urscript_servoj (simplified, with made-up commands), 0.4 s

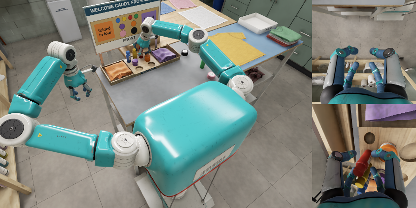R joints 105 30 -91 45 101 -70 -98, 691 -133 67, 34 6 -94, -67 71 -20, 50, tips 0 -32 123, 31 0 123, 0 32 124, -33 0 123. L joints 90 78 -55 107 -70 107 -82, 421 317 158, -1 -1 -100, -72 -70 1, 40, tips 0 27 123, 27 0 123, 0 -27 123, -27 0 123. Torso joints 325. Base. Camera -200 326 747, 52 -35 -78, -53 -85 2
right: servoj([1.8309, 0.5164, -1.5874, 0.7813, 1.7704, -1.2219, -1.7152])
right: rq_move(154)
right: set_thumb([0.000, -0.032, 0.123])
right: set_index([0.031, 0.000, 0.123])
right: set_middle([0.000, 0.032, 0.124])
right: set_ring([-0.033, 0.000, 0.123])
left: servoj([1.5768, 1.3673, -0.9625, 1.8679, -1.2158, 1.8644, -1.4311])
left: rq_move(174)
left: set_thumb([0.000, 0.027, 0.123])
left: set_index([0.027, 0.000, 0.123])
left: set_middle([0.000, -0.027, 0.123])
left: set_ring([-0.027, 0.000, 0.123])
set_torso([0.325])
set_base([0.000, 0.000, 0.0000])

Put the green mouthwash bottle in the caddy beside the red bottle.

right: servoj([1.8612, 0.5380, -1.5682, 0.7885, 1.7748, -1.2629, -1.7218])
right: rq_move(151)
right: set_index([0.032, 0.000, 0.123])
right: set_ring([-0.032, 0.000, 0.123])
left: servoj([1.5770, 1.3678, -0.9623, 1.8690, -1.2154, 1.8644, -1.4303])
